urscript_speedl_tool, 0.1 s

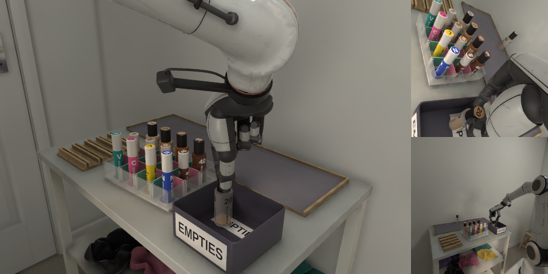R 35 294 532, 3 100 0, -11 1 99, 9, tips 22 45 176, 23 85 178, 9 64 89, -14 60 79, -31 60 72. Base. Camera 1200, 0 38 92, 100 -1 0

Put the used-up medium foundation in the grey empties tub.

speedl(in_tool([0.001, 0.001, 0.010, 0.00, 0.00, 0.00]), a=5)
rq_move(255)
set_thumb([0.000, 0.000, 0.000])
set_index([0.000, 0.000, 0.000])
set_middle([0.000, 0.000, 0.000])
set_ring([0.000, 0.000, 0.000])
set_little([0.000, 0.000, 0.000])
set_base([0.000, 0.000, 0.00])
